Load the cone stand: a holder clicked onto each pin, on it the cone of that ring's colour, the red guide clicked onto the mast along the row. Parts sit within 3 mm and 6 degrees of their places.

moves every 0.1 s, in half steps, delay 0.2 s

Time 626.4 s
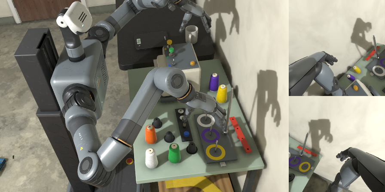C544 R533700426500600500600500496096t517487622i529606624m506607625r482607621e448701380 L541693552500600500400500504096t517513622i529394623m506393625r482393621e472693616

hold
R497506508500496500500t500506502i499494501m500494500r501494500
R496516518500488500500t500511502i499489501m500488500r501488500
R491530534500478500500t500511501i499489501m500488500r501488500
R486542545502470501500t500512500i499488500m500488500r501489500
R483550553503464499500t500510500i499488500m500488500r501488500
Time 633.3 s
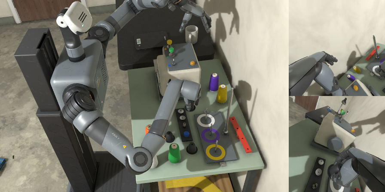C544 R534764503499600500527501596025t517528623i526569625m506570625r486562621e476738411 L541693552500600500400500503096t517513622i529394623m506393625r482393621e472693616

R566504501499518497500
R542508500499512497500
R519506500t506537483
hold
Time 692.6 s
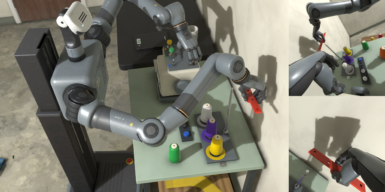C544 R583716469500600500599500511012t517533622i525565625m506561624r486558621e492709423 L531722534500600500443500582056t517490624i527417625m506417625r484418621e456673619

R451470538t506535482i498472488m500491496e499492497
R463482522500502500500t507539479i498470486m500490496r500495498e499496497
R480492509
R493498503r500495498
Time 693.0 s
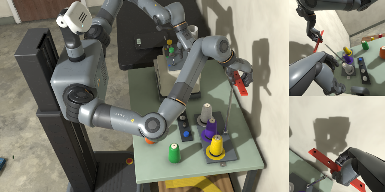C544 R574709479500600500600500509012t517534622i525565625m506560624r486558621e492707424 L531722534500600500443500582056t517490624i527417625m506417625r484418621e456673619

Rt506533483i498473488m500492496r500496499
Rt505527489i498477491m500494498r500497499
hold
hold
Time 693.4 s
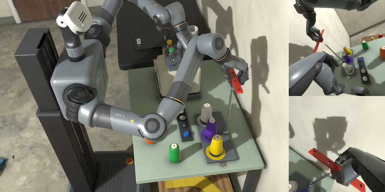C544 R571708481500600500600500509012t517534622i525565625m506560624r486558621e492707423 L531722534500600500443500582056t517490624i527417625m506417625r484418621e457673619

R501502498506496501500
R499506497512492500500
R500510493517490499500
R500510493522490499500
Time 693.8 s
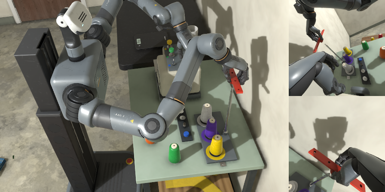C544 R571708481500600502600500510013t517533623i525564625m506560624r486558621e492708423 L531722534500600500443500582056t517490624i527417625m506417625r484418621e457673619

R499510494518490502500
R499506497513492501500
R498502499
hold
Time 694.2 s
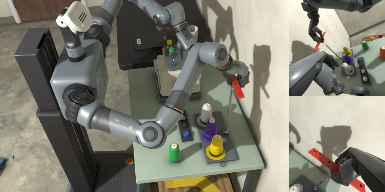C544 R571710480499599514599498517013t517533623i525564625m506560624r486558621e490713419 L531722534500600500443500582056t517490624i527417625m506417625r484418621e457673619

R500500500
hold
hold
hold
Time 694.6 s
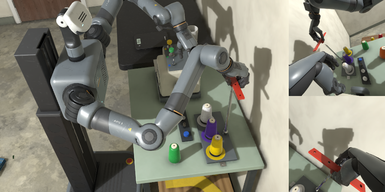C544 R571711480499598517598498519013t517533623i525564625m506560624r486558621e489714419 L531722534500600500443500582056t517490624i527417625m506417625r484418621e457673619

R500512500
R500522500498500499500
R501528498
R501524498
R500522500
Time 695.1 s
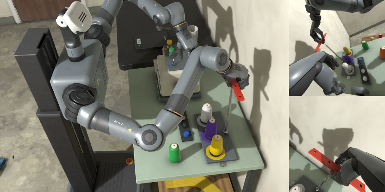C544 R571713480499599517598498519013t517533623i525564625m506560624r486558621e489715418 L531722534500600500443500582056t517490624i527417625m506417625r484418621e457673619

R500518500
R499510502
hold
hold
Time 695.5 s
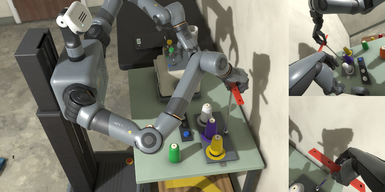C544 R572718480499599517598498519013t517533623i525564625m506560624r486558621e488718418 L531722534500600500443500582056t517490624i527417625m506417625r484418621e457673619

R500508500
R500518500
R498524499
R500530500t505530487i498476490
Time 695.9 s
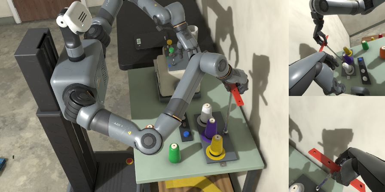C544 R571719480499599517598498519013t517533623i525564625m506560624r486557621e488719417 L531722534500600500443500582056t517490624i527417625m506417625r484418621e457673619

R500538500t506533484i498473488m500493497r500496499
R500544500t505538479i498474489m500490495r500495498
R502544501t506539478i498472488r500495498
R502544501m500489495
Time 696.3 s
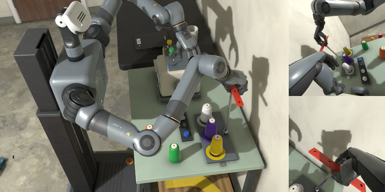C544 R571720480502598517598495519012t517534622i525565625m506560624r487557620e487720417 L530721534501600500443501582056t517490624i527417625m506417625r484418621e457672619

Rr500495498
hold
R504540500
R504528500
R503516502
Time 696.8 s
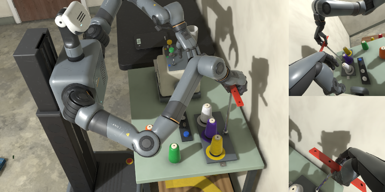C544 R571720480502598518598494518011t516535621i525565625m506561623r487556620e487721416 L530721534501600500443501582056t517490624i527417625m506417625r484418621e457673619

R503502502
R502492501
R502492501
R502492501
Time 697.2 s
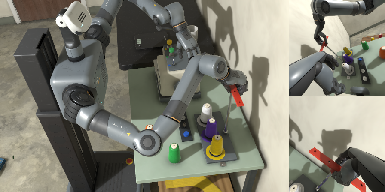C544 R571720480500599517598497519011t516535622i525565625m506561624r487556620e487720417 L531722534500600500443500582056t517490624i527417625m506417625r484418621e456673619

hold
Ri498473488r500496499
Rt505530486i498479492m500492496r500497499
R502496501t501511497i499493498m500497499r500499500
R502498501t500499500i500501500m500501500r500500499
Rt500499500m500502500r500501500
Rt500499499i500502500m500503500r500502499
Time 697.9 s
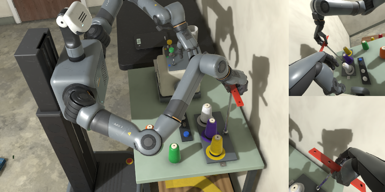C544 R571720480499599517598497518012t516534622i525565625m506561624r487556621e487720417 L531722534500600500443500582056t517490624i527417625m506417625r484418621e456673619

Rt500499499i500502500m500503500r500503500
R500496500t500495500i501505500m500506500r499506500
R500480500t501487501i501510500m500511501r499513500
R500464500496500500500t501480501i501514500m500516501r499517501
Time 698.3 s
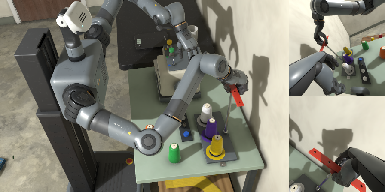C544 R571720480499599517598498519018t516530622i525567625m506563624r486558620e488719417 L531722534500600500443500582056t517490624i527417625m506417625r484418621e456673619

R499470502485500498500i501513500m500515501r498520500
R493484503474500496500t500490501i501507500m500510500
R480474490477500495500r499508500
R464458475487500499500r500502500e493474477
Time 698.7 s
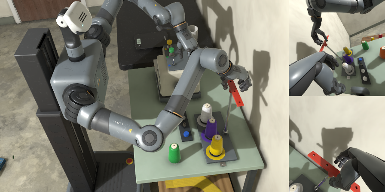C544 R571715480500599512598498519049t517513623i527581625m506578625r485576621e489715419 L531722534500600500443500582056t517490624i527417625m506417625r484418621e456673619

R439458458t500501500
R422470447499500502500
R417480444
R424486448
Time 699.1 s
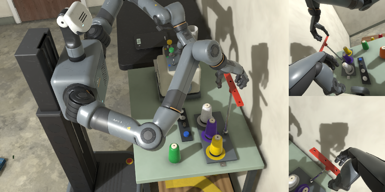C544 R564708475502600501598498519056t517510624i527583625m506583625r484583621e488711415 L531722534500600500443500582056t517490624i527417625m506417625r484418621e456673619

R440492460500500504500e464496452
R459494472e470480460
R479496485e479482473
Re494490491
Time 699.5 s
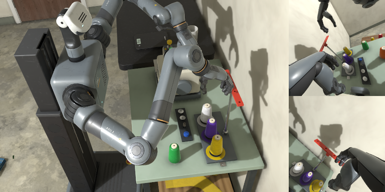C544 R548704464501600500598499519056t517511624i527583625m506583625r484583621e480713403 L531722534500600500443500582056t517490624i527417625m506417625r484418621e457673619

hold
hold
hold
hold
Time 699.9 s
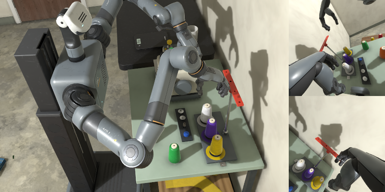C544 R545704462500600500598500519056t517511624i527583625m506583625r484583621e477710400 L531722534500600500443500582056t517490624i527417625m506417625r484418621e457673619

hold
hold
hold
hold
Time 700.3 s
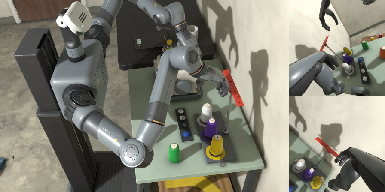C544 R545704462500600500598500519056t517511624i527583625m506583625r484583621e477710400 L531722534500600500443500582056t517490624i527417625m506417625r484418621e456673619

hold
hold
hold
hold
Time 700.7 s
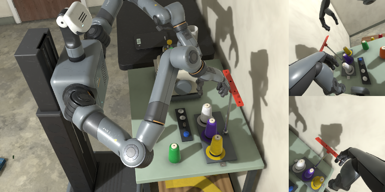C544 R545704462500600500598500519056t517511624i527583625m506583625r484583621e477710400 L531722534500600500443500582056t517490624i527417625m506417625r484418621e456673619

done
